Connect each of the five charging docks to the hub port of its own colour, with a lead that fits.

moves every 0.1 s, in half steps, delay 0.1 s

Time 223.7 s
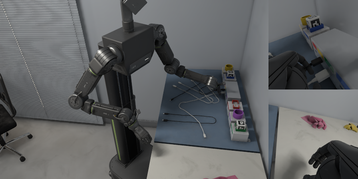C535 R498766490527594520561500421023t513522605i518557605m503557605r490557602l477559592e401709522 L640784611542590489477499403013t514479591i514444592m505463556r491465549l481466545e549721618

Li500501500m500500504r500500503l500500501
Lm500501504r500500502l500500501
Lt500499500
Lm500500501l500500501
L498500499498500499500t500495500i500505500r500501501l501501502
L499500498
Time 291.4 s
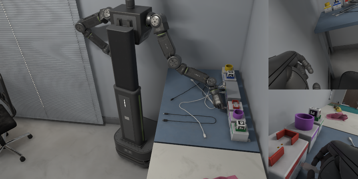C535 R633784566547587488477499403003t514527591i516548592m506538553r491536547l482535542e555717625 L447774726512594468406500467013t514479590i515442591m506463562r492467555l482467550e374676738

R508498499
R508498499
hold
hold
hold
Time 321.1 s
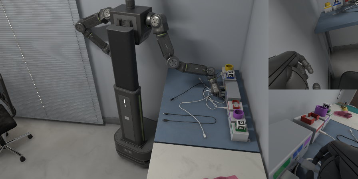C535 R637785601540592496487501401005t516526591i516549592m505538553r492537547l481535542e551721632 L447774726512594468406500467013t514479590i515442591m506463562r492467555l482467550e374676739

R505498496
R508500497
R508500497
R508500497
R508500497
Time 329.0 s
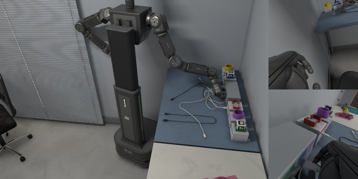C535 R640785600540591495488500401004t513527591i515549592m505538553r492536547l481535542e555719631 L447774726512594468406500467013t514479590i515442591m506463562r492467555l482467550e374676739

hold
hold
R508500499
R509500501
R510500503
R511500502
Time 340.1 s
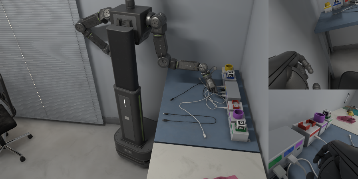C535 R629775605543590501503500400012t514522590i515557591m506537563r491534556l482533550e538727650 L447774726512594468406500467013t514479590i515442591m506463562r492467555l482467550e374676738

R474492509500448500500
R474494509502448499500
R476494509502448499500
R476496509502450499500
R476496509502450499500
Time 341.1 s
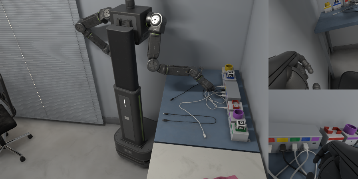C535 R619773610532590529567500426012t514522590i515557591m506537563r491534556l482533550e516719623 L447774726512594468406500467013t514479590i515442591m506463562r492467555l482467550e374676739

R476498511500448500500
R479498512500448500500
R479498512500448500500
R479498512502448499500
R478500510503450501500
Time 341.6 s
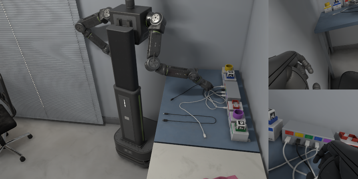C535 R613772614519590539590500457012t514522590i515557591m506537563r491534556l482533550e516702600 L447774726512594468406500467013t514479590i515442591m506463562r492467555l482467550e374676738

R479500507503458501500
R483500506501468502500
R487500505501474502500
R489500506501476502500e556442467
R489500504498476501500e521480488
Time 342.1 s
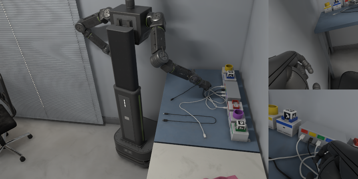C535 R610772615509590543598500480012t514522590i515557591m506537563r491534556l482533550e526687588 L447774726512594468406500467013t514479590i515442591m506463562r492467555l482467550e374676738

R489500506500476500500e477524513
R492496507500478500500e463538522
R494496508502484499500e471532519
hold
R499500503
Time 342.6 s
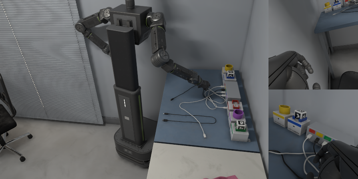C535 R607772616502590544600501495012t514522590i515557591m506537563r491534556l482533550e526688588 L447774726512594468406500467013t514479590i515442591m506463562r492467555l482467550e374676738

hold
hold
hold
B500500501
B500500510
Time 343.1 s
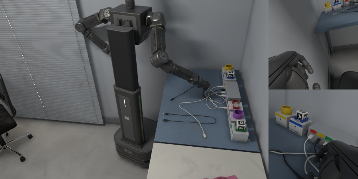C535 R607772616501590544600500496012t514522590i515557591m506537563r491534556l482533550e525689589 L447774726512594468406500467013t514479590i515442591m506463562r492467555l482467550e374676738

B500500526
B500500544
B500500558
B500500566
B500500570
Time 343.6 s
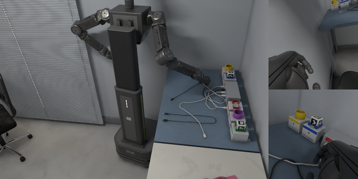C535 R613772634495590544600500509012t514522590i515557591m506537563r491534556l482533550e534689594 L440774722516594470411500454013t514479590i515442591m506463562r492467555l482467550e367676727

B500500568
B500500561
B500500549
B500500533
B500500516
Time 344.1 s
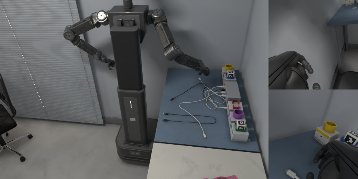C535 R617772665486590542595500531012t514522590i515557591m506537563r491534556l482533550e550689611 L429774712522594474423500436013t514479590i515442591m506463562r492467555l482467550e356676698

hold
hold
R498526508500508500500e488526514 B500500500
R494550512500514500500e475552527
R494564516500518498500e467566537
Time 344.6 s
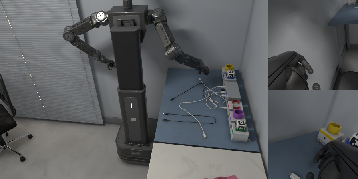C535 R617775667487590542596500529012t514522590i515557591m506537563r491534556l482533550e549692613 L429774712522594474424500435013t514479590i515442591m506463562r492467555l482467550e356676697

R494558514500516498500e465562539
R496538510500512500500e475544527
hold
R498508502
hold
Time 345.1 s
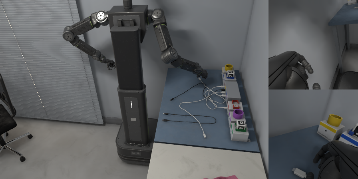C535 R616782669490590543598500522012t514522590i515557591m506537563r491534556l482533550e545700618 L429774712522594474424500435013t514479590i515442591m506463562r492467555l482467550e356676697

hold
hold
R500512506
R498524512
R498540518
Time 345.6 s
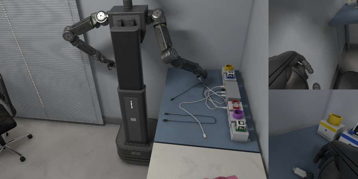C535 R616784669490590543598500522012t514522590i515557591m506537563r491534556l482533550e545701619 L429774712522594474424500435013t514479590i515442591m506463562r492467555l482467550e355676697

R495548524498498500500
R496546522
R496538518
R498526512
R500516508
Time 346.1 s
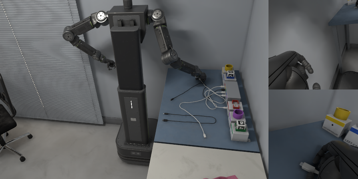C535 R615792673490590543597500522012t514522590i515557591m506537563r491534556l482533550e545706623 L429774712522594474424500435013t514479590i515442591m506463562r492467555l482467550e355676697

hold
R500504502
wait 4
R500502500
Ri499500500
R500504500
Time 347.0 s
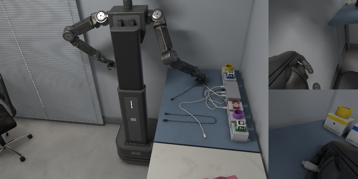C535 R615793674490590542597500522012t514522590i515557591m506537563r491534556l482533550e545707625 L429774712522594474424500435013t514479590i515442591m506463562r492467555l482467550e355676697

hold
hold
hold
hold
Rt500505501i501496501
hold
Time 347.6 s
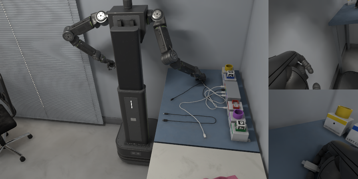C535 R615793674490590543597500522011t515523590i514556591m506537563r491534556l482533550e545708625 L428774712522594474424500435013t514479590i515442591m506463562r492467555l482467550e355676697

Rt500504500i501496500
R502502502i500495500
Rt499502500i500495500
R502502502i500495500
Rt499499500i500499500
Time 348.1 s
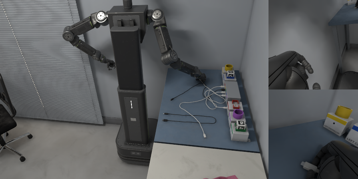C535 R615793674490590543597500522004t515527591i515549592m506537563r491534556l482533550e545708625 L429774712522594474424500435013t514479590i515442591m506463562r492467555l482467550e355676697

Rt499501499i500498499m500500499r500500499
Rt500505497i501495497m500500497r500500497l500500498
Rt500507496i501493496
R500502502m500500497l501500498
Rt501508497i502492496m500500497r500500498l501500498
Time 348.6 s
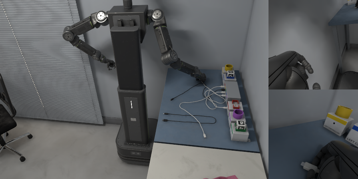C535 R615793674490590543597500522003t515527589i515549591m506537560r491534553l482533548e545708625 L429774712522594474424500435013t514479590i515442591m506463562r492467555l482467550e355676697

Rr500500498
Ri501492497m500500497r500500498l500500498
Rt500507498i500493497r500500498l500500498
Rt501508497i501492496m500500497r500500498
Rr500500498l500500498
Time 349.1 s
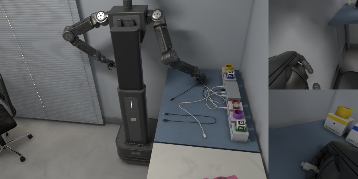C535 R615793674490590543597500522003t515527590i515548591m506537556r492534550l482533545e545708625 L428774712522594474424500435013t514479590i515442591m506463562r492467555l482467550e355676697

R502496500t501509496i502491495m500500498r500501498l500501498
R502476502t501512494i501488493m500501498
R502456502500504500500t501510495i501490494
R500448502502516498500t501506497i499493496r500501499l500501499
R500452500502530498500t501505498i497495497
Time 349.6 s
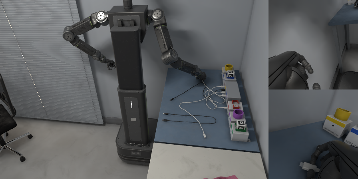C535 R616789674490590542598500521003t515527590i520548591m506538553r492534548l482534543e546706623 L429774712522594474424500435013t514479590i515442591m506463562r492467555l482467550e355676697

R502458498502542498500
R502464494500550500500t501506498i500494497r500501499
R504468490498552500500t501508497i501493497e402558580
R506472488498554500500t501509496i501492496e424546572
R512474484498552500500t501510495i502490494e447534563
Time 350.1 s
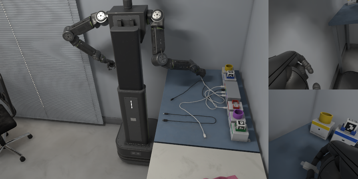C535 R617781673505590544599500489003t516527590i515548592m506538553r492536547l482535542e525715634 L428774712522594474424500435013t514479590i515442591m506463562r492467555l482467550e355676697

R514478484500552500500t501512494i502489493e461528557
R518482482500552500500t501513493i502488492e475524553
R520486482500552500500i500488492e485522552
R522490482498552500500t502513494e493520548
R522494480498552500500e501520542
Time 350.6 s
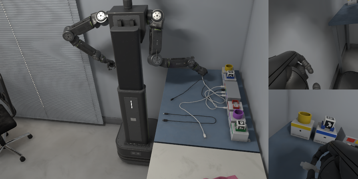C535 R620777670518590540591500459003t515528590i516548592m506538553r492536547l482535542e520719642 L429774712522594474424500435013t514479590i515442591m506463562r492467555l482467550e355676697

R524498481498552500500e509518538
R524500481500552500500e517516532
R526504481500552498500e525514529
R526506481500552498500t501511495i502490494e532512523
R526508483498552500500t501510495i502491494e538510519
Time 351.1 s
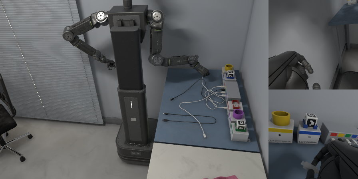C535 R625777665532590530569500427003t516527591i515548592m506538553r492536547l482535542e523723650 L429774712522594474424500435013t514479590i515442591m506463562r492467555l482467550e355676697

R526506483498552500500t501505497i501495497e546508513
R526506485498552500500t501507497i501494496e550508517
R528506485498552500500t501505498i501495497e547510531
R528508485500552500500e547512547
R528510487500552500500t500507497i501494497e549512557
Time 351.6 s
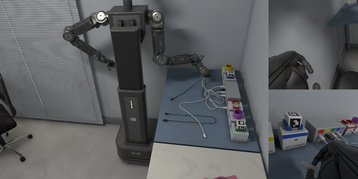C535 R631778661541590517539499408003t516527590i515548591m506538553r492536547l482535542e533725655 L429774712522594474424500435013t514479590i515442591m506463562r492467555l482467550e355676697

R528510487500552500500t500506497
R528510489498550500500t500508496i501493496e554508571
R528510489498550500500t501509496i502492495
R528510491498550500500t501510495i502490494
R528512491500552502500t501512494i502489493
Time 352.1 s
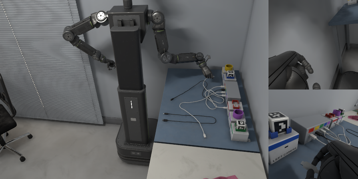C535 R636780658544590503509499400003t516527590i516548591m506538553r492536547l482535542e541726665 L429774712522594474424500435013t514479590i515442591m506463562r492467555l482467550e355676697

R530510493500552502500t501513494i502488493
R528510493500546500500e577482556
R528510495498540500500t501514494i500487492e569480554
R528512495500526500500e561478547
R530514495e555478537
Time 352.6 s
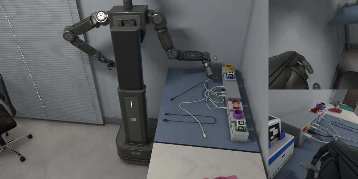C535 R642783656543590489477499403003t516528591i516548592m506538553r492536547l482535542e555724676 L429774712522594474424500435013t514479590i515442591m506463562r492467555l482467550e355676697

R524512495e538482523
hold
R504502498t502511494i502488493
Rt501507496i500492495
Rt501506497i501493496
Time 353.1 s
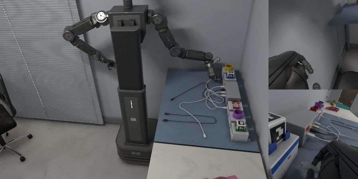C535 R645785656542590487473499404003t516528591i515548592m506538553r492536547l482535542e562721681 L429774712522594474424500435013t514479590i515442591m506463562r492467555l482467550e355676697

hold
hold
hold
R506500496498498502500
R514500494498494502500
R522498490498490504500
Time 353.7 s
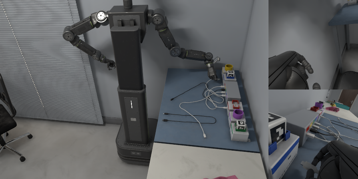C535 R646784656542590487474498404003t516528591i515548592m506538553r492536547l482535542e562721681 L429774712522594474424500435013t514479590i515442591m506463562r492467555l482467550e355676697

R524498491498488504500
R522498490498488504500
R518498492
R510498496500494502500
hold
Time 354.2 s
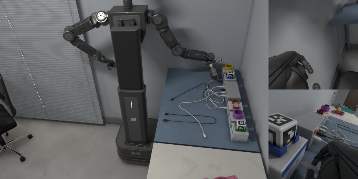C535 R650784654540591489480496402003t516528591i515548592m506538553r492536547l482535542e566719679 L429774712522594474424500435013t514479590i515442591m506463562r492467555l482467550e355676697

hold
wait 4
R502500498
R504500498500500502500
R506500498
R506500498
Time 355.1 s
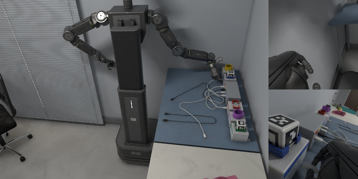C535 R651784654540591489481497402003t516528591i515548592m506538553r492536547l482535542e567718679 L429774712522594474424500435013t514479590i515442591m506463562r492467555l482467550e355676697

R506500498
R508500498
R508498496
R508498496
hold
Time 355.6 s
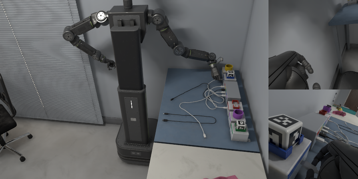C535 R652784654540591489481496402003t516528591i515548592m506538553r492536547l482535542e569718679 L429774712522594474424500435013t514479590i515442591m506463562r492467555l482467550e355676697

Rt500508497i502492496
Rt500509496i502491495
Rt501510495i502489494
Rt501512494i502488493
R502500500t502513494i502487492
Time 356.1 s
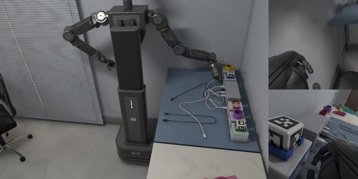C535 R652784653540591489481496402003t515528590i516548592m506538553r492536547l482535542e570717679 L429774712522594474424500435013t514479590i515442591m506463562r492467555l482467550e355676697

Rt502514493i502486491
hold
hold
hold
hold
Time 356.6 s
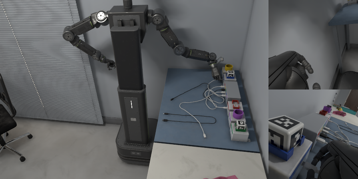C535 R653784653540591489481496402003t515528591i516548592m506538553r492536547l482535542e570717679 L429774712522594474424500435013t514479590i515442591m506463562r492467555l482467550e355676697

hold
Rt503519488i504482486
R502500498t503521487i504480485
R504500498t503520488i504481486
R506500498t502517491i503483489
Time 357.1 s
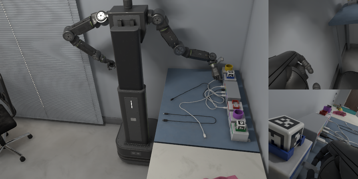C535 R653784653540591489482496402003t515528591i515548592m506538553r492536547l482535542e570717679 L429774712522594474424500435013t514479590i515442591m506463562r492467555l482467550e355676697

R510500498t502519488i504482487
R510498498t503521487i504480485
R510498498t504522486i505480484
hold
R508500498
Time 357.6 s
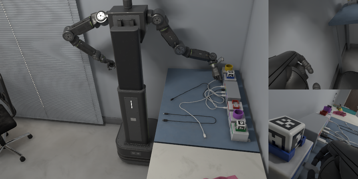C535 R653784653539591489481496402003t514528591i515548592m506538553r492536547l482535542e571716679 L428774712522594474424500435013t514479590i515442591m506463562r492467555l482467550e355676697

hold
hold
hold
R502500498t502512494i502488493
R500500500t501500500i500499500
R498500500t500499500i499501500
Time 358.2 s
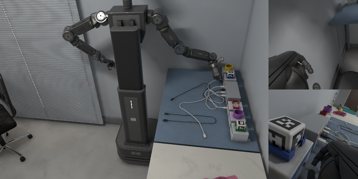C535 R653784653540591489481496402002t514528591i517548592m506538553r492536547l482535542e571716678 L428774712522594474424500435013t514479590i515442591m506463562r492467555l482467550e355676697

Rt500497500i498502500
R494502502t500497500i499502500
R488502504502502498500t500497500i499503500
R480502506502502496500i499504499
R476502505504502494500i500502499
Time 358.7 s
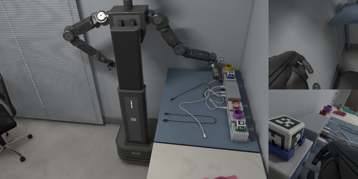C535 R653784653540591489481497402008t514525591i515551593m506538553r492536547l482535542e570717679 L429774712522594474424500435013t514479590i515442591m506463562r492467555l482467550e356676697

R480502506i500502500m500499504r500500502l500499503
R484504504502502496500t501501500i500501500m500498506r500499503
Rm500498506r500498506l501498505
Rm500500505r500499503l500499502
R498500500m500501504l500500501
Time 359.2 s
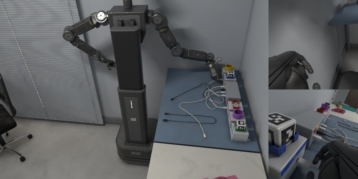C535 R649785654542590490480499402008t514524591i515554592m506536558r492535550l482534546e565720679 L429774712522594474424500435013t514479590i515442591m506463562r492467555l482467550e355676697

Rr500500502l500500501
hold
hold
R498498500502500500500r500500502l500500501
R496496498l500500501
R496496498502498500500l500500501
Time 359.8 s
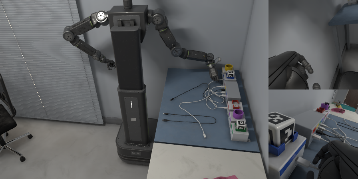C535 R649785655542590490480499402009t515525591i515555592m506537562r492534554l482533548e564720679 L429774712522594474424500435013t514479590i515442591m506463562r492467555l482467550e355676697

R498496498l501500502
hold
hold
hold
Rt500504500i501495500
hold
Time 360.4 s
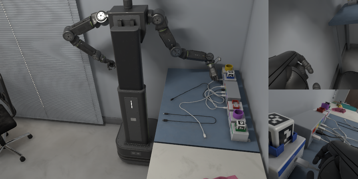C535 R649784654542590492481500402008t515525591i515554592m506537562r492534555l482533550e563720679 L429774712522594474424500435013t514479590i515442591m506463562r492467555l482467550e355676697

R502500500i501495500
Rt500502500i500495500
Ri500495500
Rt500502500i500495500
Rt500504500i500500499
